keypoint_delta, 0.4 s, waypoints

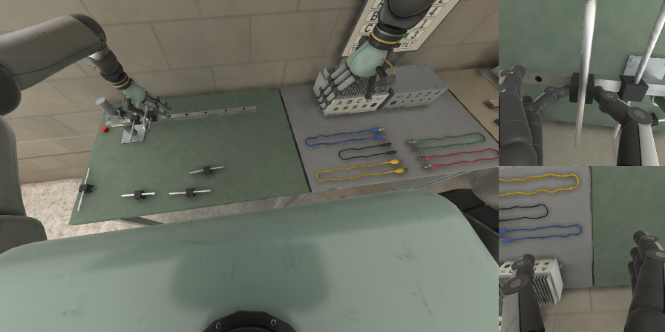R 286 355 399, -1 100 0, -99 0 -14, 126, tips 0 -75 145, 23 74 147, 0 74 147, -23 74 147. L -426 541 510, 6 100 3, -99 7 -13, 24, tips 0 22 143, 23 -79 145, 0 -20 145, -23 -79 145. Base. Camera 702, 0 90 43, 100 0 0

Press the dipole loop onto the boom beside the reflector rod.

R500500500499500499499499499 L500504500514499502485501498t500463478i500500500m500552461r500500500 B500500500
